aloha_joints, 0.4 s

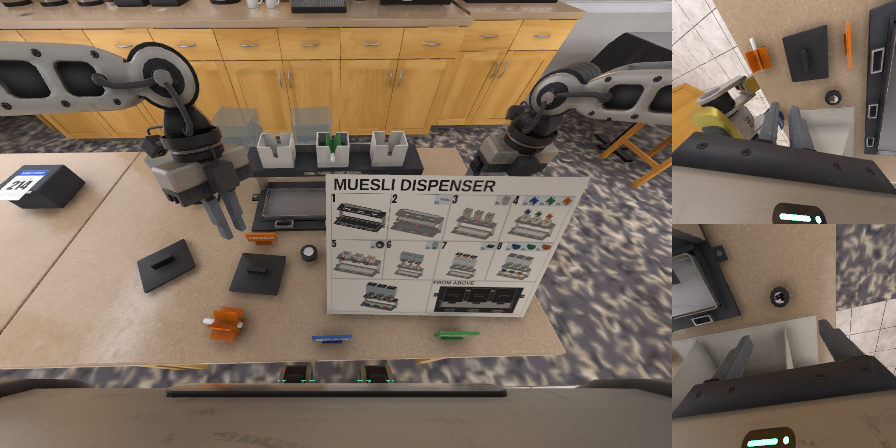R joints 109 57 -125 95 -80 71 32, 460 -330 931, 0 0 -100, 2 -100 0, 92. L joints 104 50 -107 115 -64 85 118, 325 173 985, -34 -9 -94, 80 -55 -24, 15. Torso joints 429. Base. Head 0 54. Camera 113 0 1292, 58 0 -81, 0 -100 0
[1.813, 0.873, -1.869, 2.012, -1.123, 1.482, 2.067, 0.14, 1.909, 0.995, -2.177, 1.651, -1.403, 1.241, 0.551, 0.84, 0.429, 0.000, 0.000, 0.000, 0.000, 0.950]

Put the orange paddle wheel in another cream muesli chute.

[1.732, 0.900, -2.009, 2.091, -1.223, 1.436, 2.345, 0.16, 1.909, 0.994, -2.178, 1.651, -1.403, 1.241, 0.552, 0.84, 0.429, 0.000, 0.000, 0.000, 0.000, 0.949]
